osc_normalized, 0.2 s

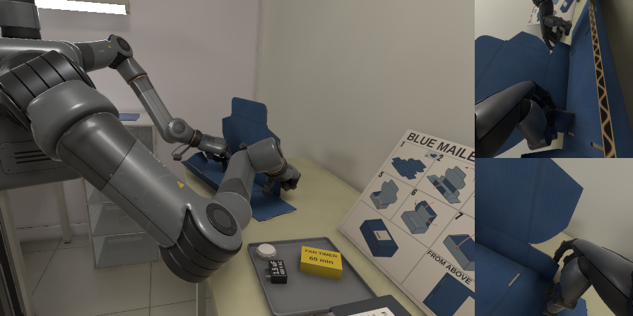R 629 -95 33, 13 35 -93, 98 6 16, 29, tips 17 15 108, 27 78 109, 6 44 75, -13 40 67. L 599 168 40, 62 19 -76, -58 76 -29, 0, tips 13 -37 105, 24 -50 109, 6 -45 64, -14 -43 57. Base. Camera 74 -711 407, 52 79 -32, 84 -53 4

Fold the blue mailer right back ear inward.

[0.008, 0.006, -0.017, 0.000, 0.000, 0.000, 0.40, 0.000, 0.000, 0.000, 0.000, 0.000, 0.000, 0.000, 0.000, 0.000, 0.000, 0.000, 0.000, 0.000, 0.000, 0.000, 0.000, 0.000, 0.000, 1.00, 0.000, 0.000, 0.000, 0.000, 0.000, 0.000, 0.000, 0.000, 0.000, 0.000, 0.000, 0.000, 0.000, 0.000, 0.000]
